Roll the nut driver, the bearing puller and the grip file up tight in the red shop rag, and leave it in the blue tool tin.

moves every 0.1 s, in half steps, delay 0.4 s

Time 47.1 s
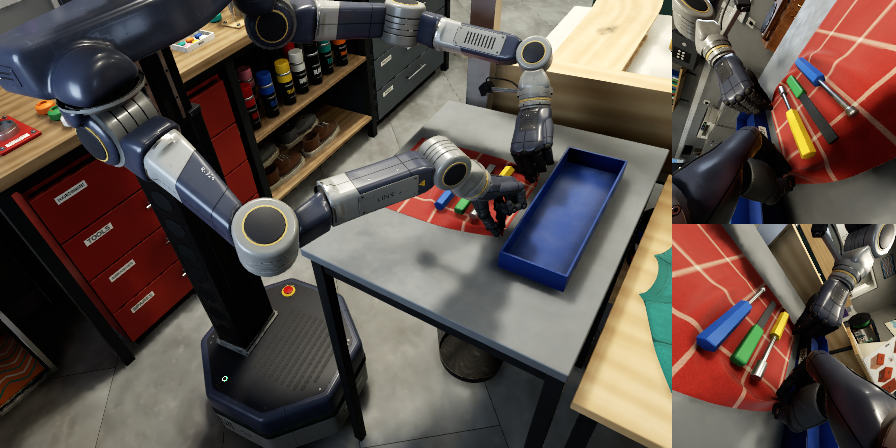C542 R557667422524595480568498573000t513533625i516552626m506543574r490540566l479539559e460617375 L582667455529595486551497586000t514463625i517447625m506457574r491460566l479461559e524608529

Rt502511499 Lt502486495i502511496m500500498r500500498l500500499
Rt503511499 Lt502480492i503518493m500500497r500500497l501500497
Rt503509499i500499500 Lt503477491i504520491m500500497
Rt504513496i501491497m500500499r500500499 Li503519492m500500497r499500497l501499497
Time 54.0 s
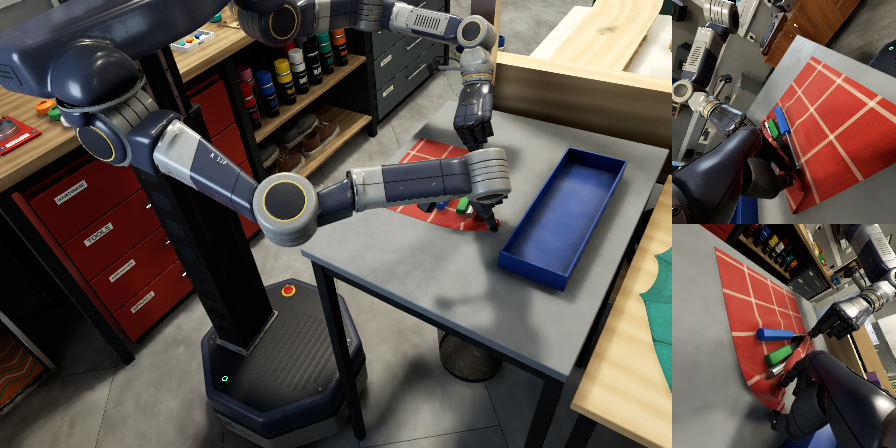C542 R554668427531595502496499600022t514521624i515572625m506543574r491540566l479539559e468614385 L557661474527595484551500586000t511461625i518448626m506455564r490458557l478458551e507610558

R497506503t501505500i500495500
R497508503t501506500i500495500
R497508503t501505500i500495500
R496508505t501505500i500495500
R496508505t501506500i500495500
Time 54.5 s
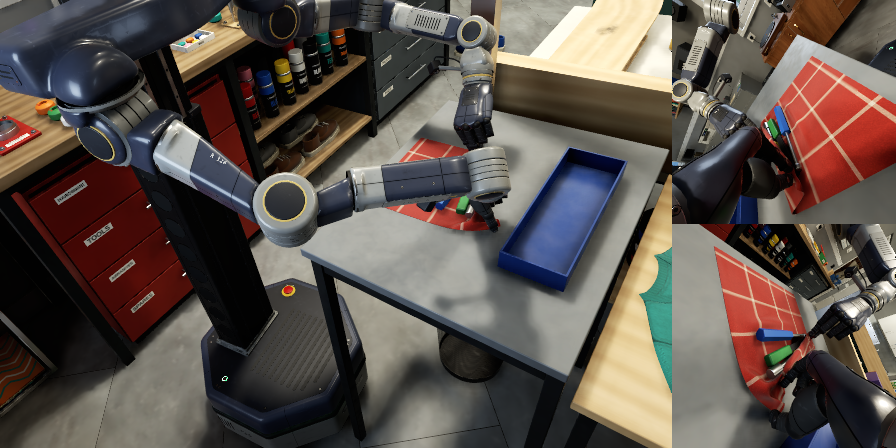C542 R554668428531595501496500600017t514524624i515568625m506543574r491540566l479539559e468614386 L557661474527595484551500586000t511461625i518448626m506455564r490458557l478458551e507610558

R496508505t502506500i501495500
R496508505t502506500i501495500
R496508505t502507499i501495500
R496508505t501507499i500495500
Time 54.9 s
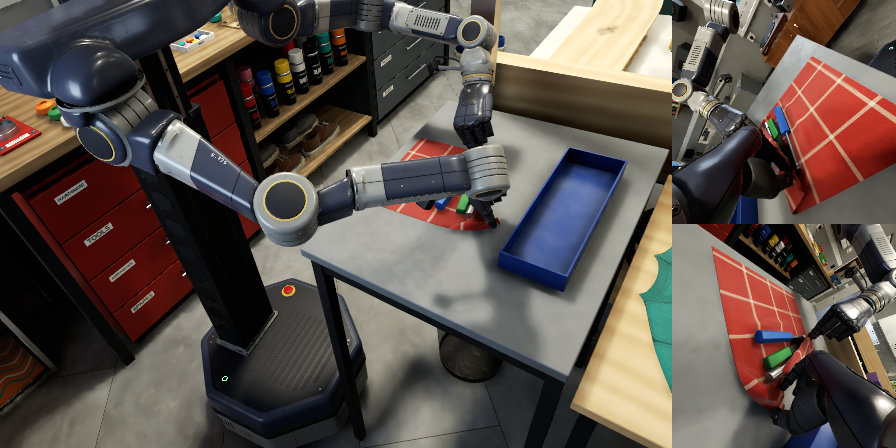C542 R554667429531595501497500600012t514527625i515564625m506543574r491540566l479539559e468614386 L557661474527595484551500586000t511461625i518448626m506455564r490458557l478458551e507610558

R496508505t501506500i501495500
R497508503t500504500i500495500
R496508500t500504500i500496500e504496501
R496508500t501505500i501495500
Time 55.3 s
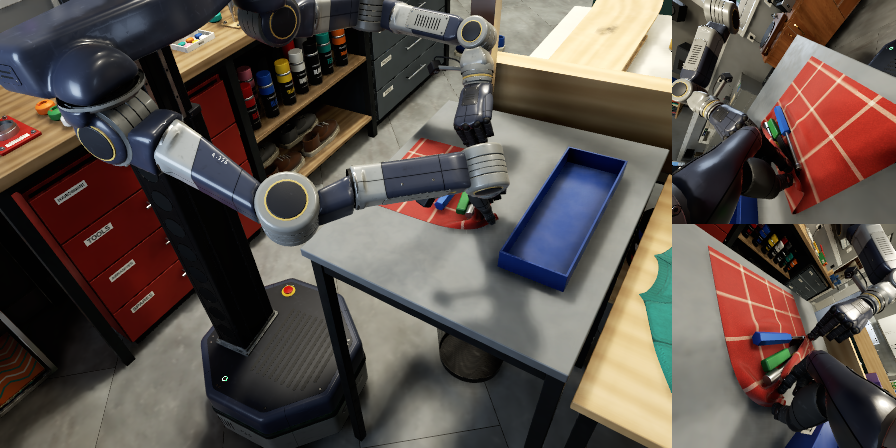C542 R554667431532595501497500600002t515534624i516558625m506543574r491540566l479539559e468615386 L557661474527595484551500586000t511461625i518448626m506455564r490458557l478458551e507610558

Rt501505500i501495499
Rt501507500i501495499
Ri500498499
Rt501510497i501491497m500500499
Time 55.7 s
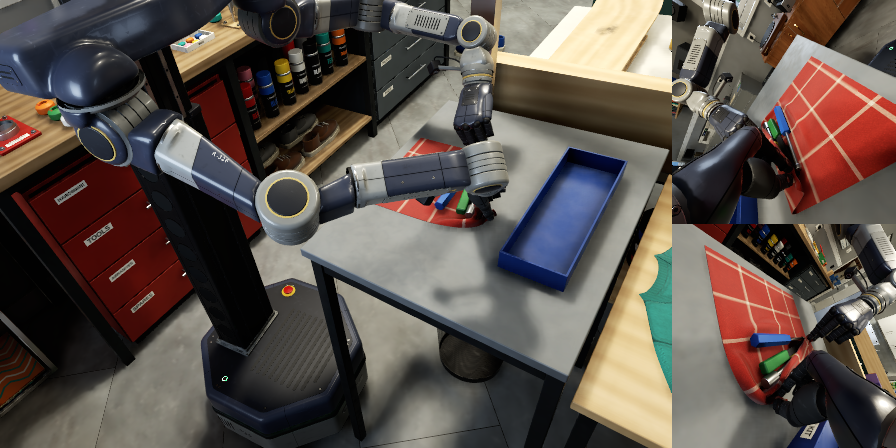C542 R554667432532595501497500600000t515537625i516553626m506543574r491540566l479539559e468614386 L557661474527595484551500586000t511461625i518448626m506455564r490458557l478458551e507610558

Rt502517494i503484494m500500497r500500497l500500498
Rt503522491i504480491l501500497
Rt503523491i503480491m500500497r500500497
Rm500500497r500500497l501501498
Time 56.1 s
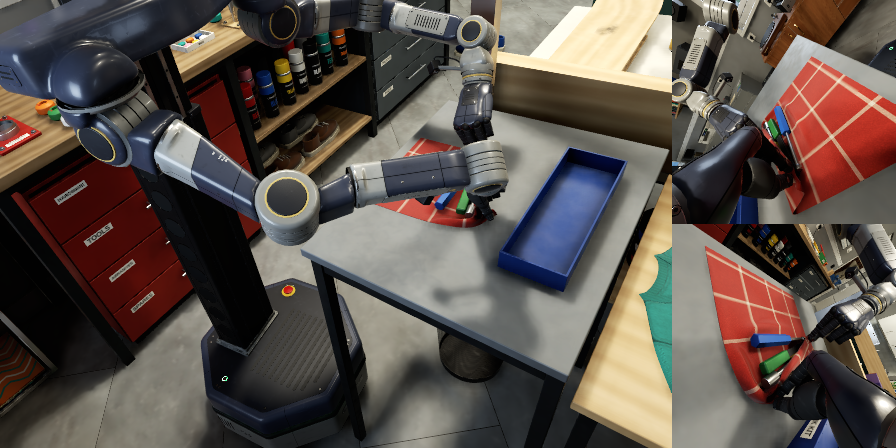C542 R554667431532595501497500600000t514538626i517552626m506543574r491540566l479539559e468614386 L557661474527595484551500586000t511461625i518448626m506455564r490458557l478458551e507610558

Rt503523492m500500497l500500498
Rm500500497r500500497l500500498
R494506498m500500497r499500497l500500498
R494502498i503479491m500500497l500501498
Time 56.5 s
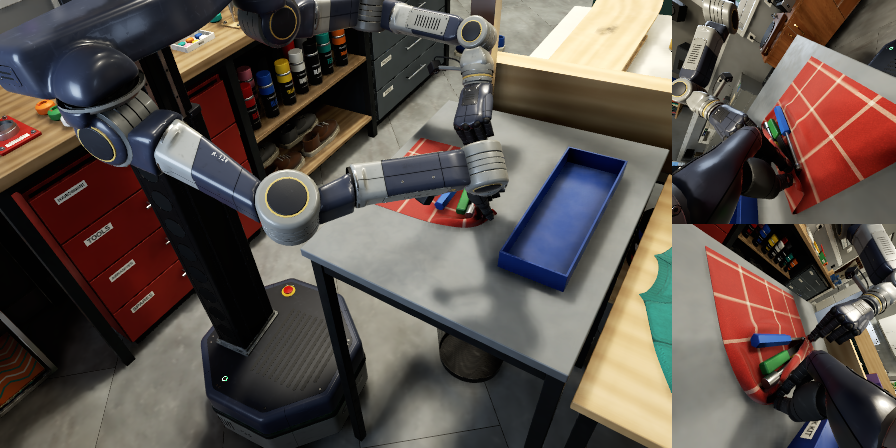C542 R554667431532595501497500600000t514539625i517552626m506544570r491540562l479540556e468614386 L557661474527595484551500586000t511461625i518448626m506455564r490458557l478458551e507610558

R494494500499504502500m500500497r500501498l500501498
R493486501500506500500m500500497l500501498
R491478501500508500500t503520493i503481492m500501498r500501499
R489476500500514500500t502515495i502487495m500501498r499501499l500501499
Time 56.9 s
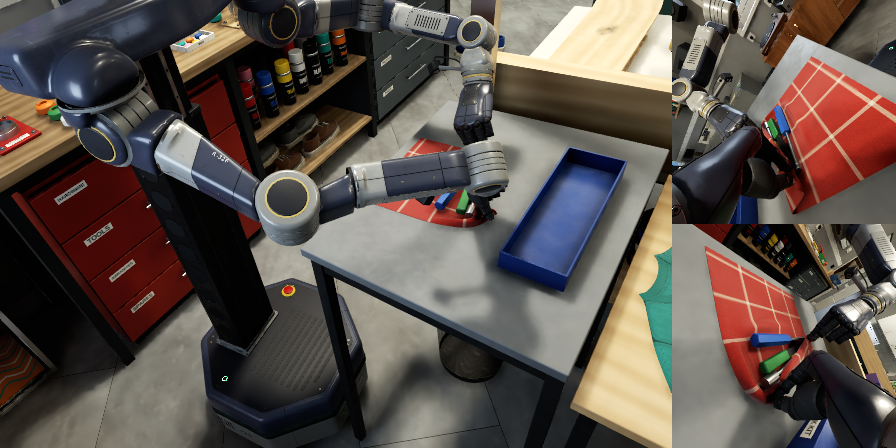C542 R554667431531595501497500600000t514540626i517553626m506544566r490540559l479540553e468614386 L557661474527595484551500586000t511461625i518448626m506455564r490458557l478458551e507610558

R488474502501518498500t502513496i501488496m500501499
R488476504500518500500r500502499
R490482503500514500500m500500501
R493488501500510500500i502488496
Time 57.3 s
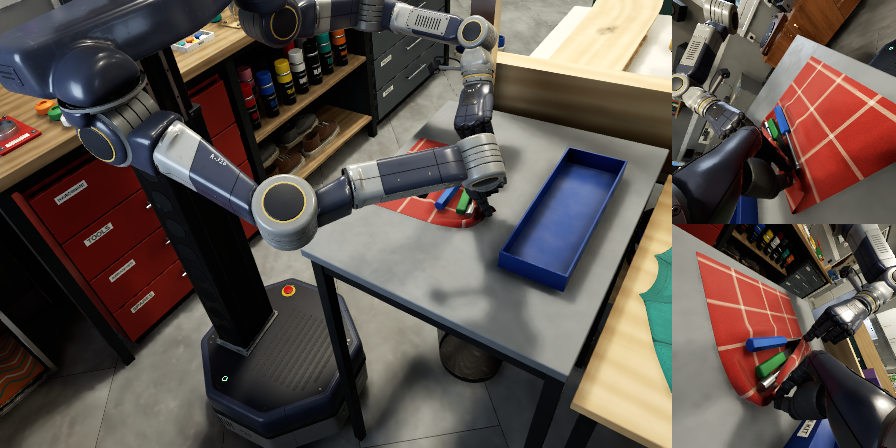C542 R553664432531595499504500600000t514540626i517552626m506544563r490541557l478541551e466614382 L557661474527595484551500586000t511461625i518448626m506455564r490458557l478458551e507610558

hold
R496496500
hold
hold
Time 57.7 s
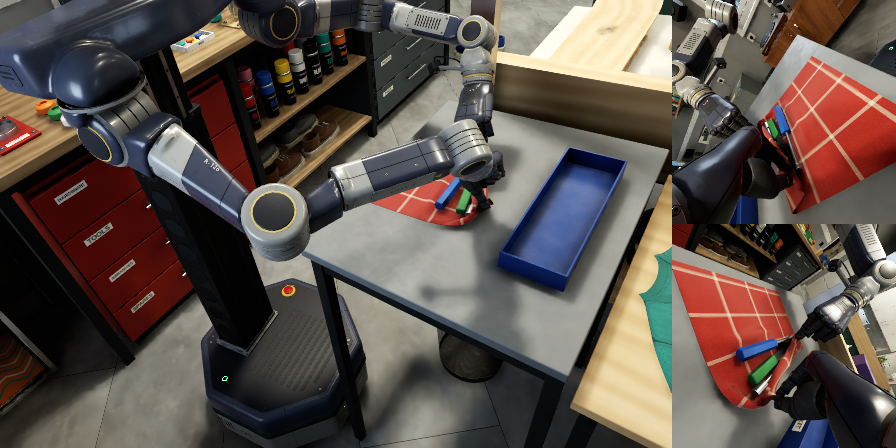C542 R551660432531595495515500599000t513540626i516553626m506545563r490543556l478542551e464614378 L557661474527595484551500586000t511461625i518448626m506455564r490458557l478458551e507610558

R494498498501504498500
R488496497500508500500
R481492494500516500500e486494477
R474488494500520500500
R472488495500524500500
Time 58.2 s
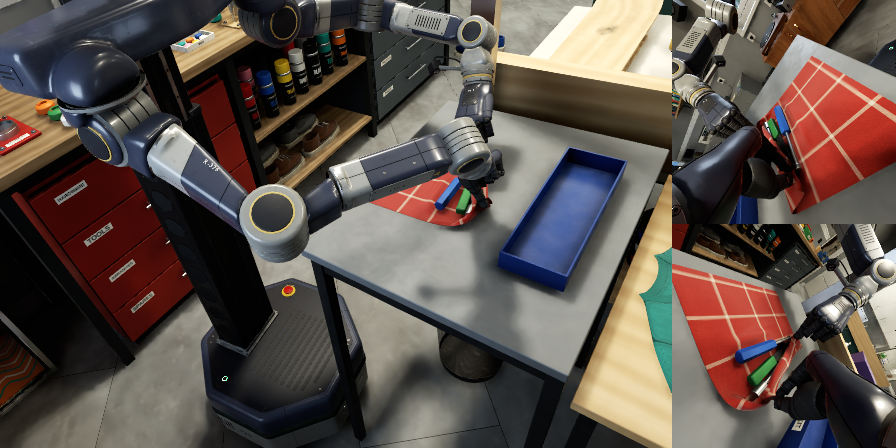C542 R551659432531595495516500599000t513539626i516552626m506545564r490543556l478542551e463614377 L557661474527595484551500586000t511461625i518448626m506455564r490458557l478458551e507610558

R470492499500524500500
R468496504500524500500
R468498509500524500500
R470500511500524500500i502487496
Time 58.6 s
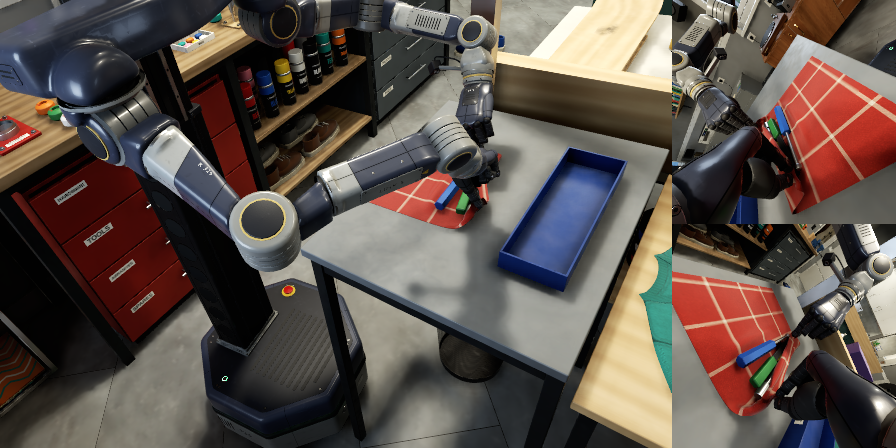C542 R547658431530595491528500596000t513539626i516552626m506545564r490543556l478542551e459613371 L557661474527595484551500586000t511461625i518448626m506455564r490458557l478458551e507610558

R471502512500524500500i502488496
R473504513500522500500e496498494
R473504513500520500500e498496495
R475506514500518500500
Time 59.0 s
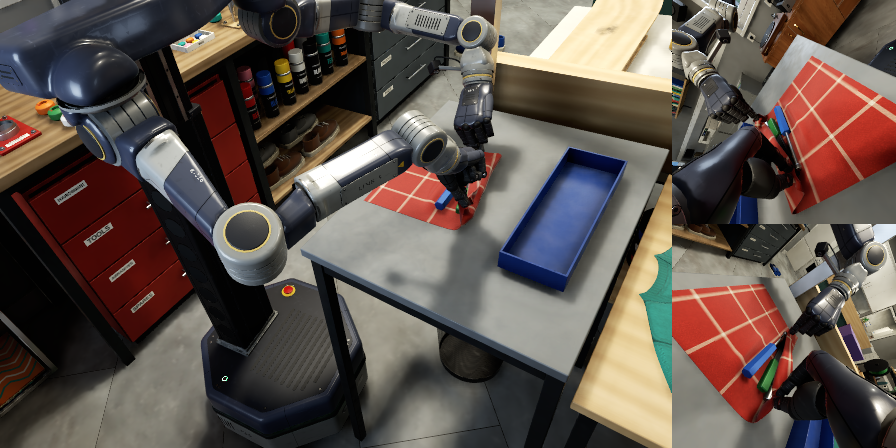C542 R540657432528595486546500589000t513539626i516552626m506545564r490543556l478542551e455613367 L557661474527595484551500586000t511461625i518448626m506455564r490458557l478458551e507610558

R479510515500516500500
R481512514500512500500
R483510510500510500500
R486506507500508500500
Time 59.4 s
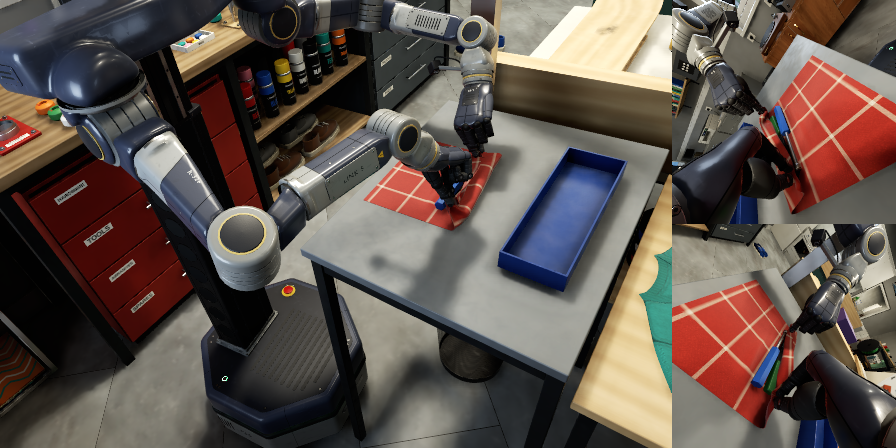C542 R534658435525595481561500579000t513539626i516552626m506545564r490543556l478542551e455613366 L557661474527595484551500586000t511461625i518448626m506455564r490458557l478458551e507610558

R490504504500506500500
hold
hold
R498500499
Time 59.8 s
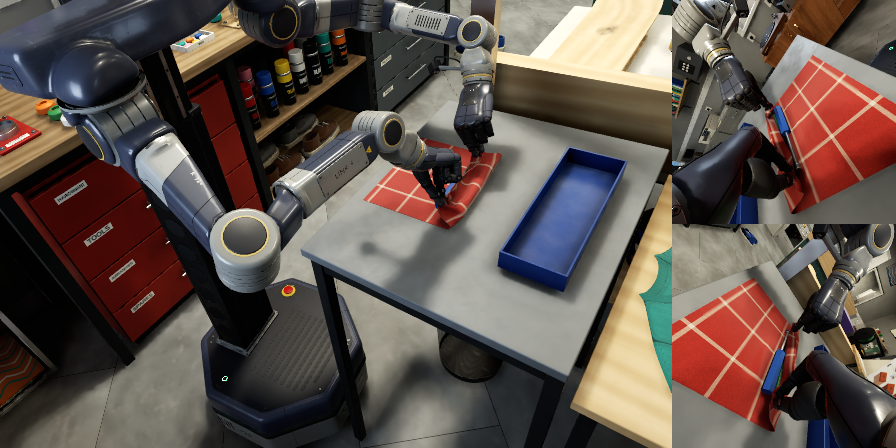C542 R531661438523595479567500574000t513539626i516552626m506545564r490543556l478542551e454615367 L557661474527595484551500586000t511461625i518448626m506455564r490458557l478458551e507610558

hold
hold
hold
hold
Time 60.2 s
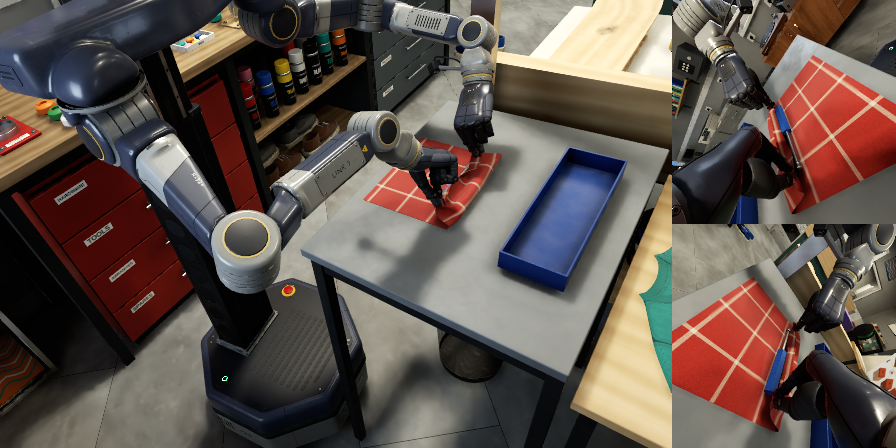C542 R531661438523595479568500573000t513539626i516552626m506545564r490543556l478542551e454616368 L557661474527595484551500586000t511461625i518448626m506455564r490458557l478458551e507610558

R496498499t503513496i502489496
Rt503505498i501496499m500499502r500499502l501499502 L497500501t504495498i499502499m500501503r500500502l501501502
R493500497t502492499i499510500m500499507r500498506l501499503 L497500503t504508500i498489501m500500506r500501504l501501503
R491500496t501483499i498519501m500499508r500498508l500498504 L494500504t504517500i498481501m500500506r500502507l500502504
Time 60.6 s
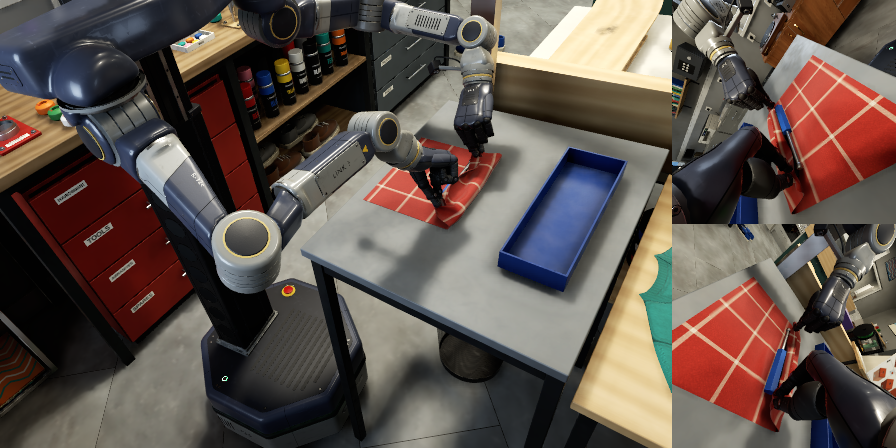C542 R531661438523595479568500573000t513539626i516552626m506545564r490543556l478542551e454616368 L557661474527595484551500586000t511461625i518448626m506455564r490458557l478458551e507610558

R490500498500498500500t501482499i498522499m500499507l500499503 L493500506500498500500t503517500i498477500m500500506l500501503
R487500499t500488499i499514499m500500502r500500504 L493500508i499485498m500501505r500501505
R481498503i500505499m500500502l500500502 L488498513t500504499i500494498m500500502r500500502l500500502e491494511
R474496511 L481494520m500500502r500500502
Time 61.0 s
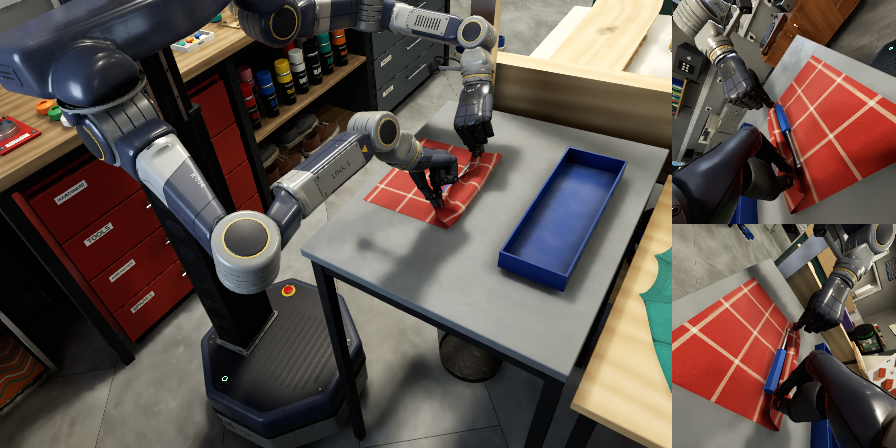C542 R530661438523595479568500573004t515532625i516559626m506543570r490541562l479540554e454616367 L557661475527595484551500586005t515468625i516441627m506455569r490459561l479459554e506610558

R464494520l500500502 L471492529l500500502
R454494529l500500502e501502503 L460492536
R446494539e504504506 L447494541l500500501
R438496546e506510511 L438496546
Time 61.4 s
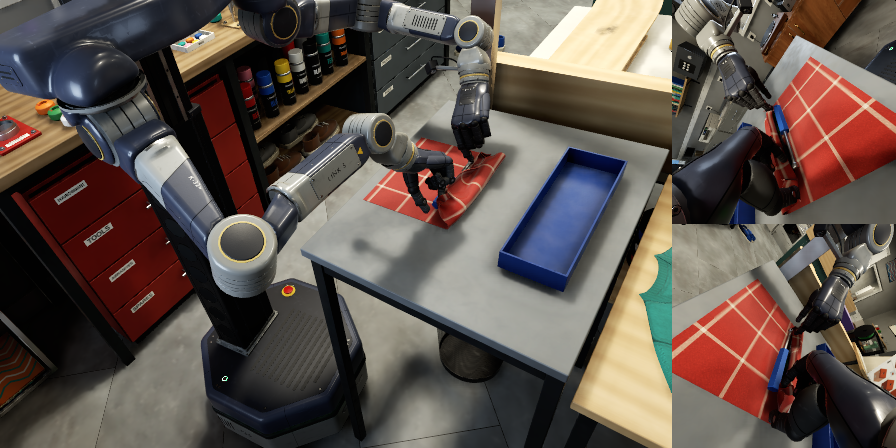C542 R526661439523595479568500574022t515521624i515573625m506543573r490540566l478540557e453617366 L555661478527595484550500586022t515479624i516427625m507456573r490460566l478460557e503609561

R435498549l501499501e510514519 L436498547l501500501
R438502548e511516522 L436502547l501501501
R444510542e509518521 L444510542
R454516535e505520519 L454516533
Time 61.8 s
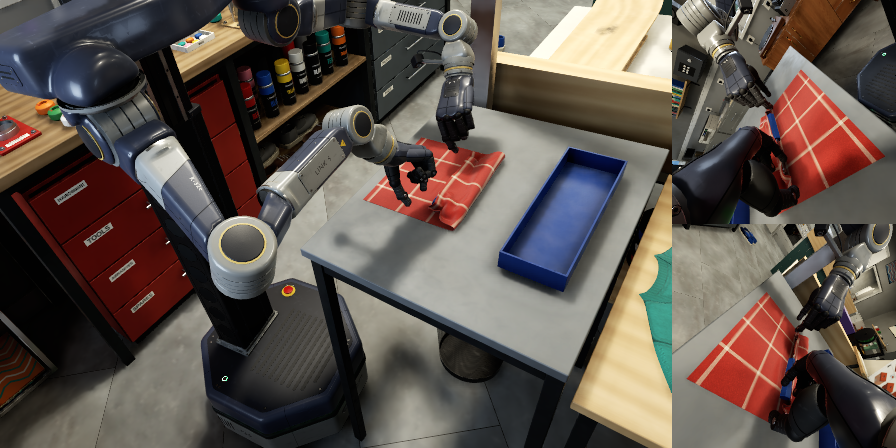C542 R517660446523595479568500574023t515520624i515573625m506543574r490541566l478540559e453618368 L546660486527595484550500586022t515479624i516427625m507456574r490460566l478460558e492610570

R467522523e501518513 L468520521
R480524511 L480522511
R490522504 L490522504
R496518500 L496520500
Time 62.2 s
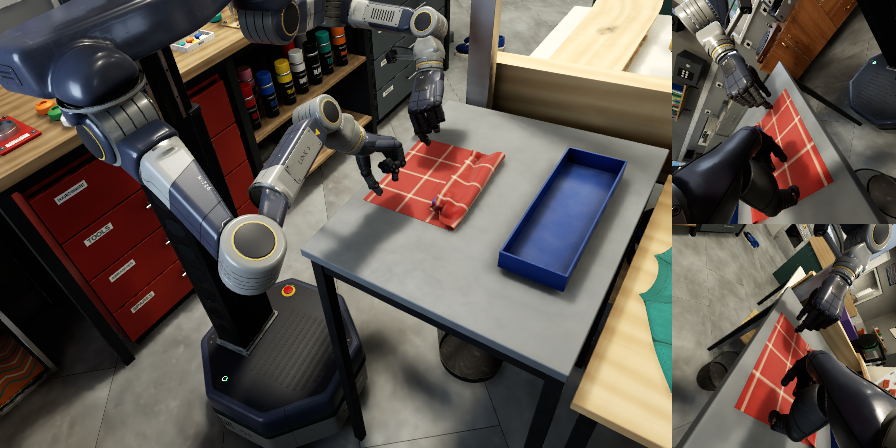C542 R504662456523595479568500574023t515520624i515573625m506543574r490540566l479539560e455622372 L533662496528595484550500586022t515479624i516427625m507456574r490460566l479461559e477611576

R498514499 L498514499
R498510499 L498508499
Lt500497500i500502500r500500499
Rt501506500i501495500m500500499r500500499l500500499 Lt501493499i501506499m500500498r500500498l500500498
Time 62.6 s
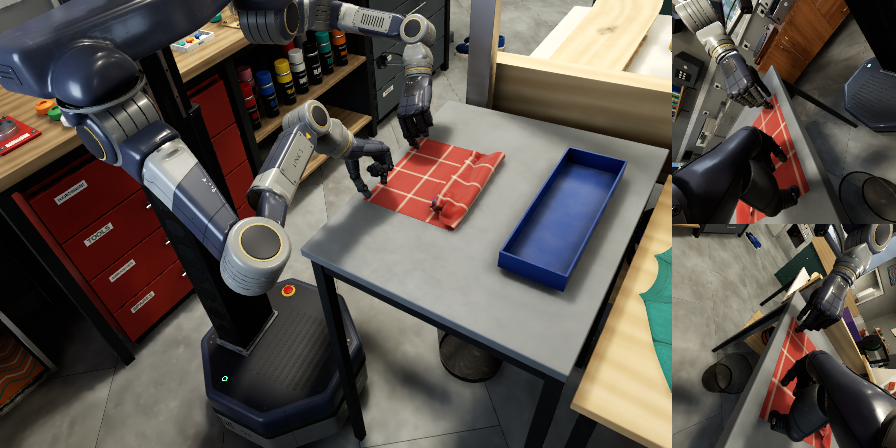C542 R500667459523595479568500574023t515520624i515573625m506543574r490540566l479539560e454625374 L530667498527595484550500586022t515479624i516427625m507456574r490460566l479461559e474614577

Rt502511499i502490499m500500497r500500497l500500497 Lt501489498i501510498m500500497r500500497
Rt502514498i502487498l501500497 Li501509499m500500497r500500497l501500497
Rt502507499i501492499m500500497r500500497 Lt502495500i501505500m500500497r500500497
Rt500495501i499503501m500500497r500500497l501501498 L497506501t501499501i500501501m500500497r500500497l501499498
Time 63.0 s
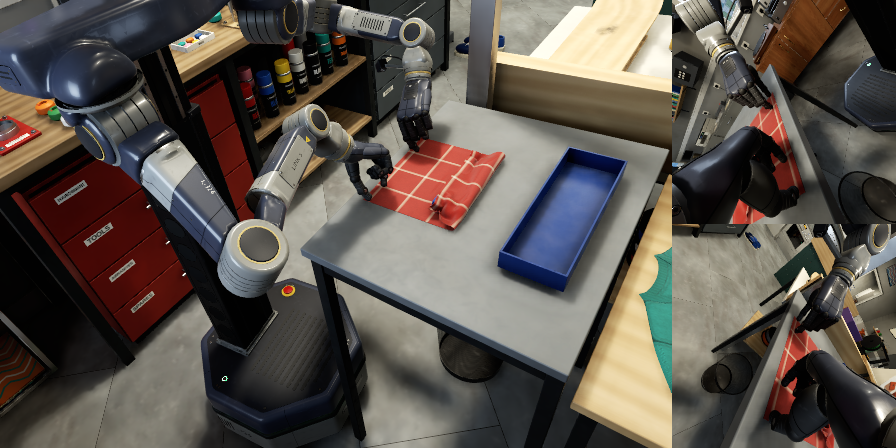C542 R500668459523595479568500574022t514520624i515572625m506543574r490540566l479539559e454626374 L529668498528595484550500586021t514478624i515428625m507456574r490460566l479461559e474614577

Rt500493502i499505502m500501498r499501498l500501499 Lt501502501i500500501m500500497r500500497l500500498
Rt500494501i499504501m500501501r499500500l499500500 Lm500500497r500499498l500499499
Rt501497501i500503501m500500503r500500502l500500502 Lt501502501m500500499
Li500498501m500500502r499499501l500500501
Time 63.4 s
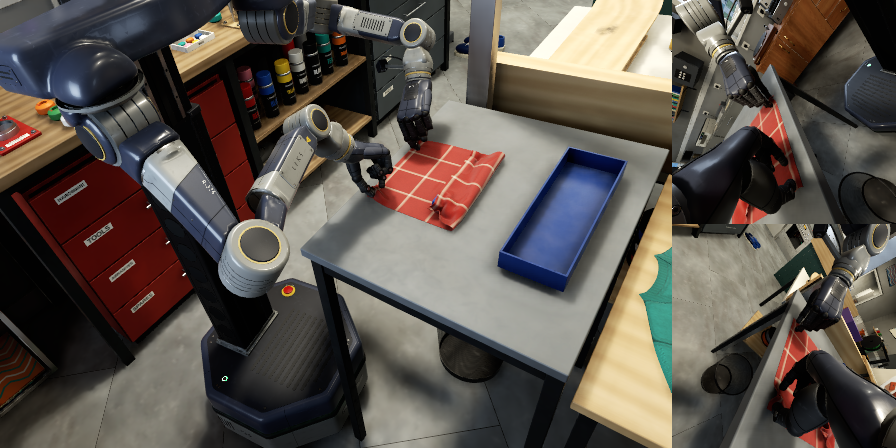C542 R501668459523595479568499574007t515531623i516564624m507543570r491540562l479539556e454626374 L529668498527595484550501586009t515470623i516435624m507456570r490460562l479461556e474615576

R501508498t501503500i500498500m500500502r500500502l500500502 L499506502t501498500i500502500r499500502l500500502
R502506501t501509498i501493498m500500499r500501500l500500499 L498506499t501492498i501509498m500500501r500499500l500500501
R504506501t502515496i502487496m500500497r500500497l500500498 L497506497t502486496i502514496m500500498r500499498l500499498e504494501
R503506503t502514496i502487496 L496506494i502514496m500500497
